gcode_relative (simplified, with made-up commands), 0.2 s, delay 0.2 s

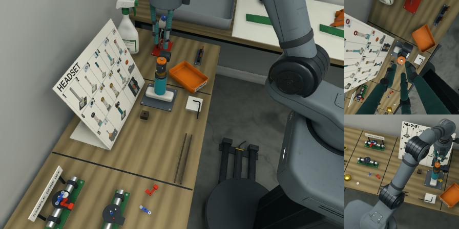R 614 -134 299, 0 0 -100, -18 -98 0, 30. Base. Camera 341 475 792, 19 -56 -81, -90 -42 8

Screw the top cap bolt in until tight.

M2
